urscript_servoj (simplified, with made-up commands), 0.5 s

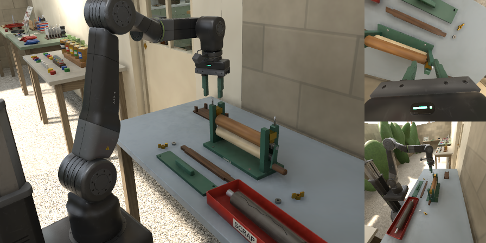R joints -9 27 69 0 84 -7, 569 17 222, 1 0 -100, -29 96 0, 44. Torso joints 343. Base. Camera -256 -797 619, 59 71 -40, 75 -66 -6
servoj([-0.1618, 0.4698, 1.2021, 0.0002, 1.4635, -0.1294])
rq_move(152)
set_torso([0.343])
set_base([0.000, 0.000, 0.0000])

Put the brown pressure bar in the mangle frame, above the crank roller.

servoj([-0.1034, 0.3541, 1.4559, 0.0047, 1.3313, -0.8210])
